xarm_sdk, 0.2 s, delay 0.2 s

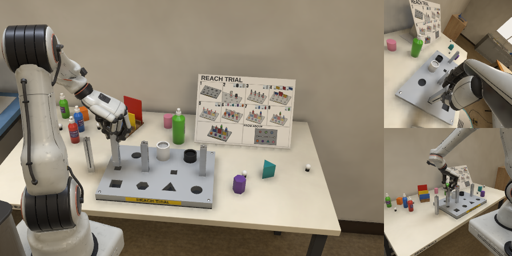R 541 101 949, 2 1 -100, 22 -98 -1, 17, tips 22 46 177, 34 85 178, 8 85 178, -15 60 80, -31 60 73. Base. Camera -450 -491 1736, 80 24 -56, 30 -95 2
arm.set_servo_cartesian([541.4, 100.8, 948.8, -179.5, -1.4, 12.4])
arm.set_gripper_position(107)
arm.move_thumb(21.6, 46.5, 176.7)
arm.move_index(33.8, 85.4, 177.8)
arm.move_middle(7.8, 84.6, 178.2)
arm.move_ring(-14.5, 60.2, 79.6)
arm.move_little(-31.4, 59.9, 72.6)
base.move(0.0, 0.0, 0.0)

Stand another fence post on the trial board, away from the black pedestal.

arm.set_servo_cartesian([541.7, 100.4, 943.1, -179.8, -1.2, 12.3])
arm.set_gripper_position(16)
arm.move_thumb(24.6, 81.5, 163.7)
arm.move_index(30.8, 68.4, 171.7)
arm.move_middle(7.3, 66.8, 169.4)
arm.move_ring(-14.8, 60.6, 79.1)
arm.move_little(-30.9, 59.8, 72.6)
base.move(0.1, -0.1, 0.0)
